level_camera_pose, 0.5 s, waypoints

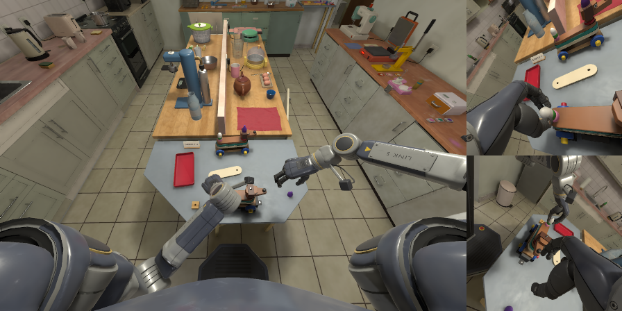R 217 557 263, -1 100 0, -100 -1 -1, 57, tips 15 11 125, 24 82 125, 7 83 125, -10 40 66, -22 39 59. L -63 631 262, 0 100 0, 49 0 -87, 15, tips 15 -32 124, 25 -61 125, 6 -63 124, -10 -42 56, -22 -42 51. Base. Head 0 54. Camera 789, 0 81 58, 100 0 0
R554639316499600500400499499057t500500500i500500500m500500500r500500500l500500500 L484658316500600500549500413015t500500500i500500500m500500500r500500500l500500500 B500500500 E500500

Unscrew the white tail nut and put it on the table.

Rt500500499m500499500 L484658315500600500519500402025t500506500i500494500m500494500r501501500l501501500
